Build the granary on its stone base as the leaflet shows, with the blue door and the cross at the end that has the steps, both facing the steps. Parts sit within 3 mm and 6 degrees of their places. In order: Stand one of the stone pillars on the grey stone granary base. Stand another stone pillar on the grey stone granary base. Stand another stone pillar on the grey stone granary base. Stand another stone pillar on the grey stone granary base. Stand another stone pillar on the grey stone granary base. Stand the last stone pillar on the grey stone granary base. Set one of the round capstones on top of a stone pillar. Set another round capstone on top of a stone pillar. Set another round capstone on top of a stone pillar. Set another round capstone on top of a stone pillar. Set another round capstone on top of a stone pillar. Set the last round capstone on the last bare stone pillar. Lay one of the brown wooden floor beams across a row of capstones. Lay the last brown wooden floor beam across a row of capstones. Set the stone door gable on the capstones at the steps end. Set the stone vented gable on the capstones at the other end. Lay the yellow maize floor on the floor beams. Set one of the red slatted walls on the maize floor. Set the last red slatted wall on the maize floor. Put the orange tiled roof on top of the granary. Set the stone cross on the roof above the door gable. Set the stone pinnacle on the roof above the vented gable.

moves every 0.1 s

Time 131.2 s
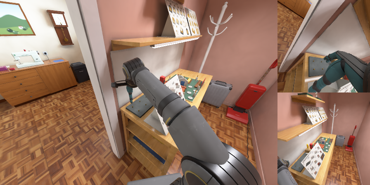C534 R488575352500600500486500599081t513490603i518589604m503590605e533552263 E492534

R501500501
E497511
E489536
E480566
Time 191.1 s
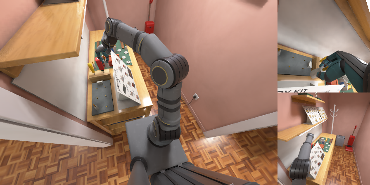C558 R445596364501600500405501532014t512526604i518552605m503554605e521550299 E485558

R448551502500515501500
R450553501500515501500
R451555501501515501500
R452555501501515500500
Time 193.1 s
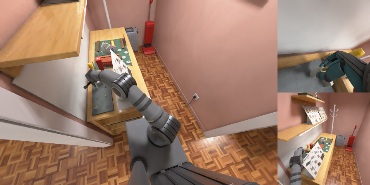C558 R405657366501600500429500570014t513526604i518552605m504553605e484580307 E485558

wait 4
R502499500
Rt500512497i499493498
hold
hold
hold
R501499501501500501500
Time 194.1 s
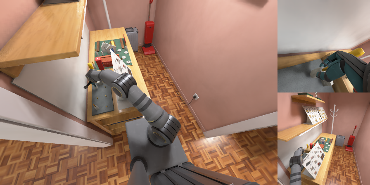C558 R405657365501600500429500570014t513526605i518552605m504553605e484579307 E485558

R501498501502500501500
R501499501503500501500
R501500501502500501500
R501501501
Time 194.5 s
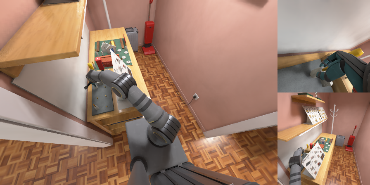C558 R405657366500600502429498570014t513526605i518552605m504553605e484579306 E485558

R501502501
R501503500
R501504500
R501504500
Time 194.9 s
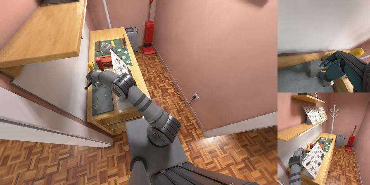C558 R405658366499600503429498570014t513526605i518552605m504553605e484579306 E485558

R501505500
R501505500
R501505500
R501505501
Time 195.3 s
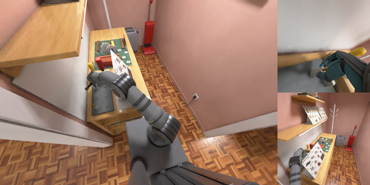C558 R405660366499600503429498570014t513526605i518552605m504553605e483580306 E485558

R501505501
R501506501
R501505500
R501504500
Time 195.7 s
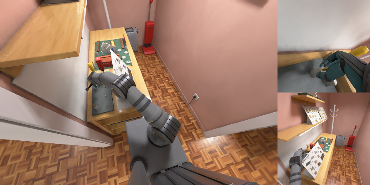C558 R405662366499600503429498570014t513526605i518552605m504553605e483581307 E485558

R501503500
hold
hold
R501499501
hold
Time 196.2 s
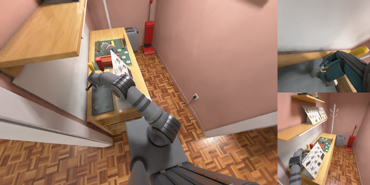C558 R405662366499600503429498570014t513526605i518552605m504553605e483581307 E485558

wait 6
Rt501511497i500493498
Rt500505499i500497499m500498499
Rt500499500i500501500m500501500
hold
Rt500499500i500502500m500502500
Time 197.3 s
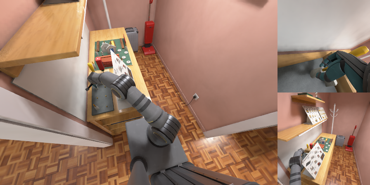C558 R405662366499600503429498570017t513524605i518553605m504554605e483581307 E485558

Rt500498500i500502500m500502500
Rt500497500i500504500m500504500
Rt500490499i500509500m500509500
Rt500492500m500507500
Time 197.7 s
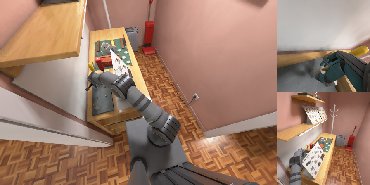C558 R405662366499600503429498570029t513518605i518559605m504560605e483581307 E485558

Rt500495500
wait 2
R501499500
R501493500
R501483500
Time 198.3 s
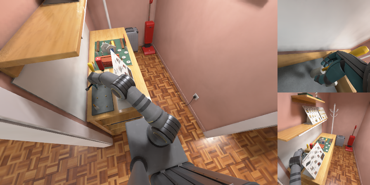C558 R405662366499600503429498570035t512515605i518563605m504563605e483581306 E485558

R502468500
R502453500
R508442499
R517436496
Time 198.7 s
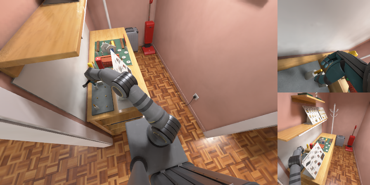C558 R405649366499600503429497570035t512515605i518563605m504563605e486575305 E485558

R529436493
R539439491
R547443489
R552447488
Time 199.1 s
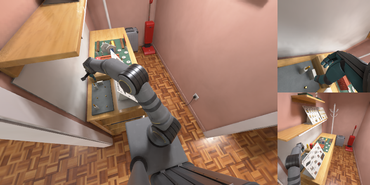C558 R415630363499600503429497570035t512515605i518563605m504563605e497561300 E485558

R555449487
R556451486
R557452486
R558453487
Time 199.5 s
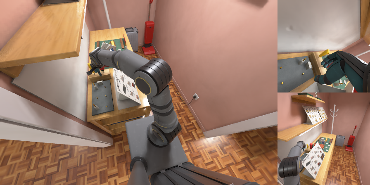C558 R430616360499600503429497570035t512515605i518563605m504563605e511549291 E485558

R561458491
R565464495
R568476502
R570487508
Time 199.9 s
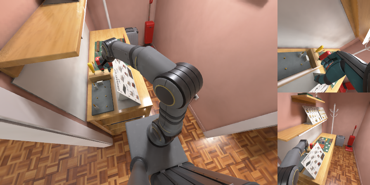C558 R452602357499600503429497570035t512515605i518563605m504563605e523544280 E485558

R570501516
R568513522
R566522526
R564527529
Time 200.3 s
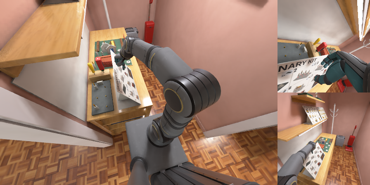C558 R473604363499600503429497570035t512515605i518563605m504563605e527543276 E485558

R563529529
R561529529
R557528527
R550524524
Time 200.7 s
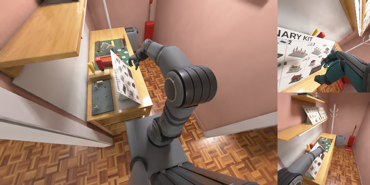C558 R490612371499600502429498570035t512515605i518563605m504563605e528544281 E485558

R537518518
R522510511
hold
hold
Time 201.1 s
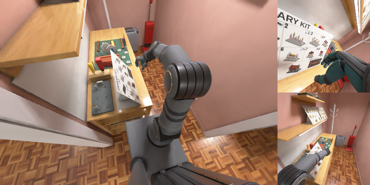C558 R502618376499600503429498570035t512515605i518563605m504563605e528545285 E485558

hold
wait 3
R500501500
hold
hold
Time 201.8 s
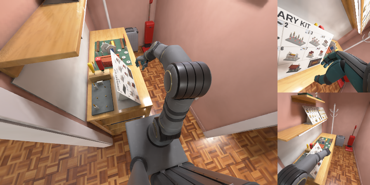C558 R502618376499600503429498570035t512515605i518563605m504563605e528545285 E485558

hold
hold
B500498503
B500491510
B500482520
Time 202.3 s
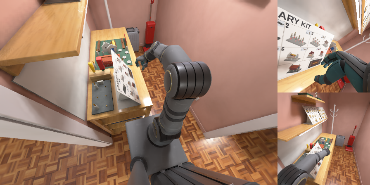C558 R502618376500600503429498570035t512515605i518563605m504563605e528545285 E485558

B500472530
R502500501 B500463540
B500455549
B501448558
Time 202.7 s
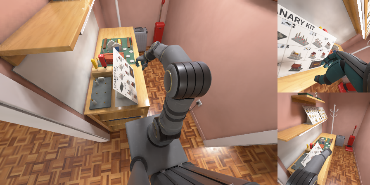C558 R502618376499600503429498570035t512515605i518563605m504563605e529545286 E485558

B502442565
B502437570
B503433575
B503429578
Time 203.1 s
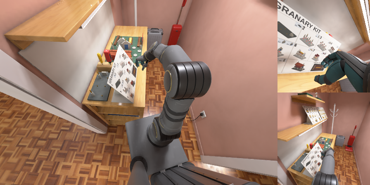C558 R502618376499600503429498570035t512515605i518563605m504563605e525545285 E485558

B503427580
B503427581
B503428580
B503430578
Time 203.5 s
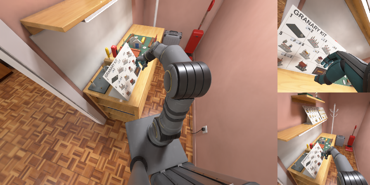C558 R502618376499600503429498570035t512515605i518563605m504563605e525545285 E485558

B503433574
B502438569
B502444563
B501450556
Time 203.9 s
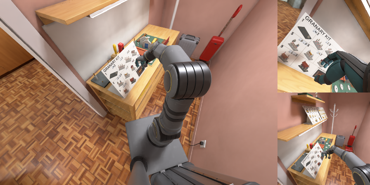C558 R502618376499600503429498570035t512515605i518563605m504563605e526545285 E485558

B501457547
B500466538
B500475528
B500484518
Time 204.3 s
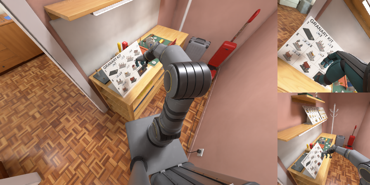C558 R502618376499600503429498570035t512515605i518563605m504563605e527545285 E485558

hold
B501496503
B504492505
B507485510
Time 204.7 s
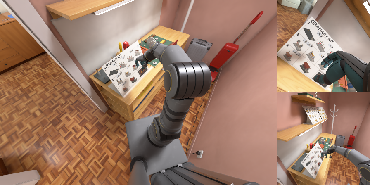C558 R502618376500600503429498570035t512515605i518563605m504563605e529545286 E485558

B510478515
B513472519
B516466523
B519461527
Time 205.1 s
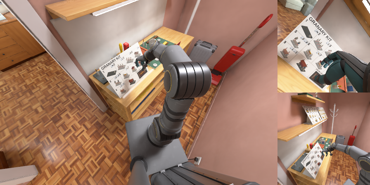C558 R502618376499600503429498570035t512515605i518563605m504563605e527545284 E485558

B522455530
B524451534
B527446537
B529443539
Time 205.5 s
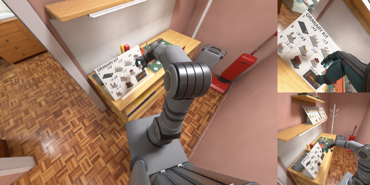C558 R502618376499600503429498570035t512515605i518563605m504563605e526545284 E485558

B530439541
B531437544
B533435545
B534434546
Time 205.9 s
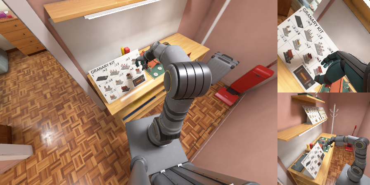C558 R502618376499600503429498570035t512515605i518563605m504563605e525545283 E485558

B534432547
B534432547
B534433546
B533434546
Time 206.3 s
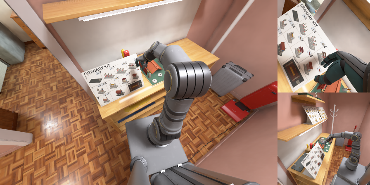C558 R502618376499600503429498570035t512515605i518563605m504563605e525545283 E485558

B532435545
B531437543
B530440541
B528444539
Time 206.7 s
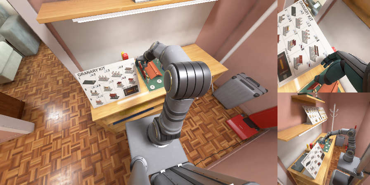C558 R502618376499600503429498570035t512515605i518563605m504563605e528545285 E485558

B526448536
B524452533
B521457529
B518462526
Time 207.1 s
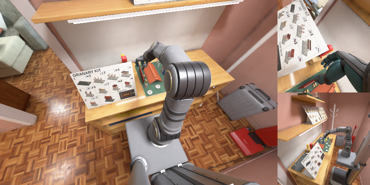C559 R502618376499600503429498570035t512515605i518563605m504563605e528545285 E485558

B515468522
B512474518
B509480513
B507486509
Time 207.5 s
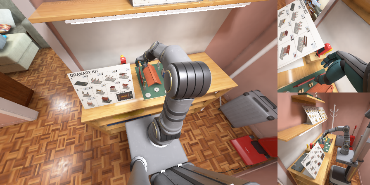C559 R502618376499600503429498570035t512515605i518563605m504563605e527545285 E485558

B504493505
hold
hold
hold
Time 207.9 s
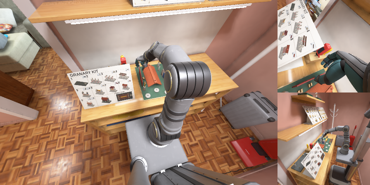C558 R502618376499600503429498570035t512515605i518563605m504563605e528545286 E485558

hold
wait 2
R512506498500503500500
R525513495500505500500
R541520492500509500500
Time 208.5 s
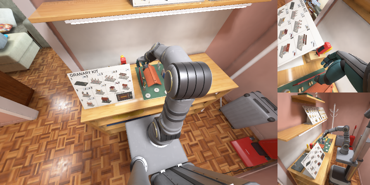C558 R503619376499600503430498571035t512515605i518563605m504563605e529545285 E485558

R550524489499513500500
R557525488499516500500
R561525486499518500500
R563522486499520499500
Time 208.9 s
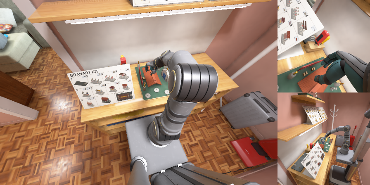C558 R521627372499600502442498582035t512515605i518563605m504563605e531544283 E485558

R564520486499521499500
R565518486499521499500
R566516486499521500500
R566514485499521500500
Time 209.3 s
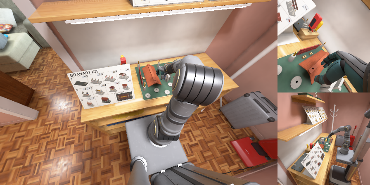C558 R542633368500600501462499593035t512515605i518563605m504563605e533544282 E485558

R566513485499521500500
R565514486499520500500
R564515486499519499500
R559517487499516499500
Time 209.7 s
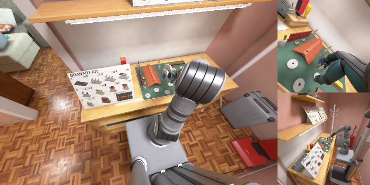C558 R562638363500600500484499599035t512515605i518563605m504563605e535545284 E485558

R552518489500514499500
R538520492500510500500
R525521495500507500500
R513519498
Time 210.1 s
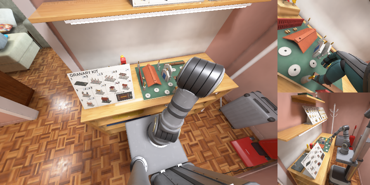C558 R576644360500600500497500600035t512515605i518563605m504563605e539547290 E485558

R505515499
R502509500
R500505500
hold
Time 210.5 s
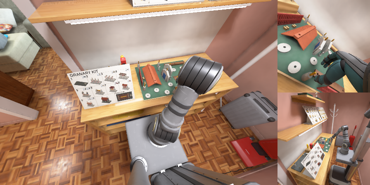C558 R578648359500600500498500600035t512515605i518563605m504563605e540548293 E485558

hold
R500501501
hold
hold
hold
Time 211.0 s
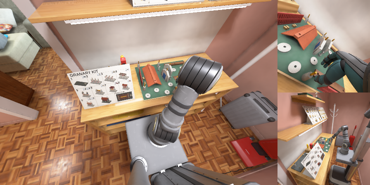C558 R578648359500600500498500600035t512515605i518563605m504563605e541548293 E485558

R500511500
R500522500
R500533500
R500538500
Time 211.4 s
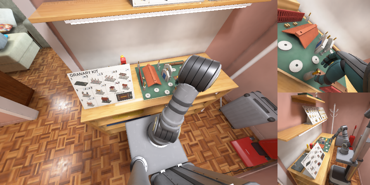C558 R578653359500600500498500600035t512515605i518563605m504563605e542550296 E485558

R500536500
R500530500
R500519500
R500510500
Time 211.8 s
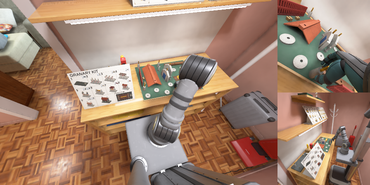C558 R578664359500600500498500600035t512515605i518563605m504563605e546554303 E485558

hold
hold
hold
Rt500506500i500497500m500497500
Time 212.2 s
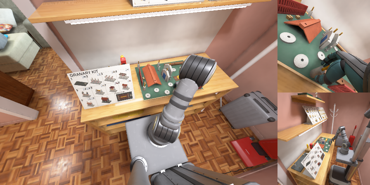C558 R578665359500600500498500600035t512515605i518563605m504563605e546554303 E485558

Rt500508500i500495500m500495500
Ri500495500
Rt500506500i500495500m500495500
Rt500505500i500495500m500495500
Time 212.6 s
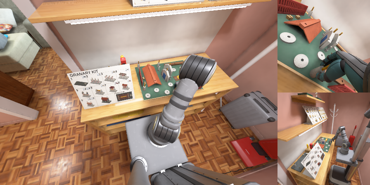C558 R578665359500600500498500600021t513523605i518557605m504557605e546554303 E485558

Rt500505500i500495500m500495500
Rt500506500i500495500m500495500
Rt500501500i500499500m500495500
Rt500504499i500498500m499500500
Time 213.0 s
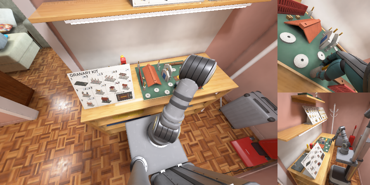C558 R578665359500600500498500600017t512524606i518555606m504553606e546554303 E485558

Rt501508497i500496498m500499499
Rt501513496i499493498m500499499
Rt501514496i499491497m500496498
R500498501
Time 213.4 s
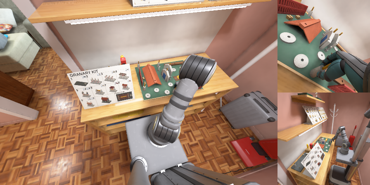C558 R578665359500600500498500600015t512527605i518555606m504553605e546554303 E485558

R500488500
R497477500500499500500t502512497
R485465499500495500500
R471459499500490500500
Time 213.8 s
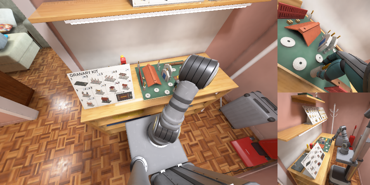C558 R575657359500600500496500600014t512527605i518555605m503553605e544552299 E485558

R455459498500484500500
R445461497499480500500
R439465496499477500500
R437467496499476500500
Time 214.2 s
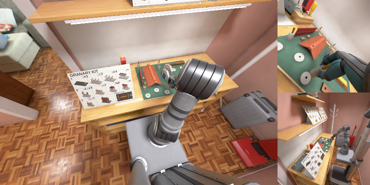C558 R559645358501600500475500597014t512527605i518555605m503553605e537546287 E485558

R437469496500475500500
R439471496500474501500
R441472496499474501500
R443473497499474501500
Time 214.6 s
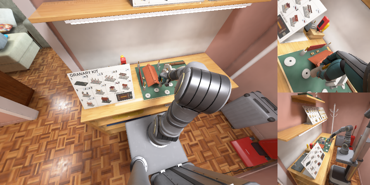C558 R540636357501600500449500586014t512527605i518555605m503553605e533543277 E485558

R443473497499474500500
R444473497500474500500
R444473497500474500500t501512496
R444473497500474501500
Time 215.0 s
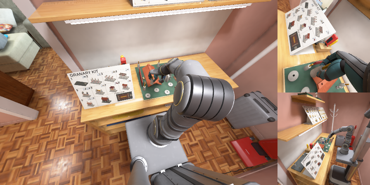C558 R522627356501600500427500568014t512527605i518555605m503553605e531543273 E485558

R443472497499474501500
R442471497499475501500
R440471496499475500500
R437470496500475500500
